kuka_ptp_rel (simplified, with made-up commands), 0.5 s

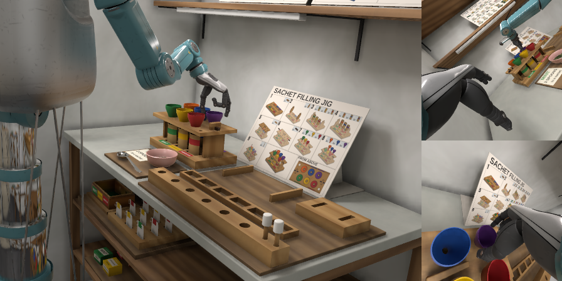R joints 26 18 -7 80 -19 -99 80, 477 -426 178, 0 -1 -100, 9 -100 1, 43, tips 15 7 124, 16 86 126, 6 43 74. L joints 17 31 -28 97 81 -41 -50, 464 101 231, 27 -44 -86, -45 73 -51, 96, tips 15 12 123, 21 -106 124, 4 -106 125. Torso joints 524. Base. Camera -1029 -821 495, 93 25 -26, 28 -96 7

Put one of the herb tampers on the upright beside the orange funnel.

R: PTP_REL {A1 -7.27, A2 4.67, A3 4.26, A4 16.29, A5 3.09, A6 -7.51, A7 -5.13}
R: GRIP(25.8)
R: SET_thumb({thumb_x 0.1, thumb_y 12.1, thumb_z 0.0})
R: SET_index({index_x -0.5, index_y -12.6, index_z 0.0})
L: PTP_REL {A1 0.00, A2 0.06, A3 -0.01, A4 0.22, A5 -0.18, A6 -0.01, A7 0.27}
